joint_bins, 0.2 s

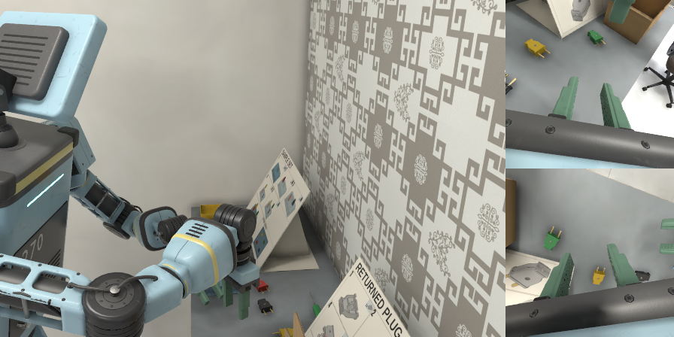R joints 88 10 -74 73 -107 99 20, 522 -29 151, 0 0 -100, -64 77 -1, 48. L joints 30 34 -37 120 -139 52 -1, 455 77 101, 55 -65 -53, -76 -64 0, 32. Torso joints 499. Base. Camera 594 -917 812, -4 94 -35, 100 4 1

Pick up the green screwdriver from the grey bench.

128 128 128 128 128 128 128 110 128 128 128 128 128 128 128 73 128 128 128 128
